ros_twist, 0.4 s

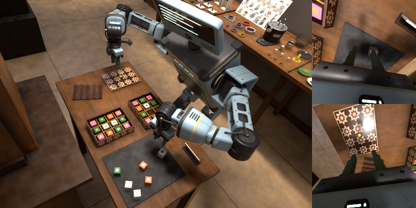R 413 -308 148, 1 0 -100, 3 100 0, 45. L 457 219 79, -1 -1 -100, -21 98 -1, 40. Base. Camera 880 624 968, -45 -50 -74, -82 57 11

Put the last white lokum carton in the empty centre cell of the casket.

right_twist: {linear: {x: 0.000, y: 0.000, z: 0.000}, angular: {x: 0.00, y: 0.00, z: 0.00}}
right_gripper: {position: 0.045}
left_twist: {linear: {x: 0.017, y: 0.096, z: -0.002}, angular: {x: 0.02, y: 0.00, z: 0.11}}
left_gripper: {position: 0.040}
cmd_vel: {linear: {x: 0.000, y: 0.000}, angular: {z: 0.000}}
